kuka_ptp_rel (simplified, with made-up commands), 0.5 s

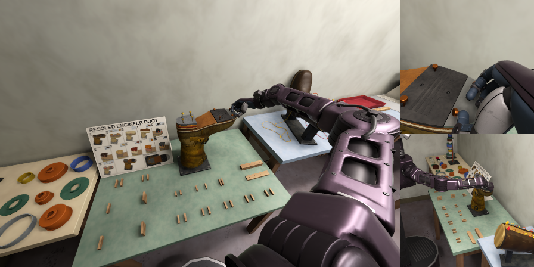R joints -53 100 44 72 139 -44 -3, 520 -453 334, 18 60 -78, 97 -26 2, 9, tips 14 24 90, 15 55 92, 5 36 62, -8 34 55, -18 33 50. Torso joints 632. Base. Camera 124 -46 682, 66 -38 -65, -50 -87 0

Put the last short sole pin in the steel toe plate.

PTP_REL {A1 8.82, A2 1.60, A3 -4.58, A4 6.49, A5 -20.51, A6 -0.56, A7 6.68}
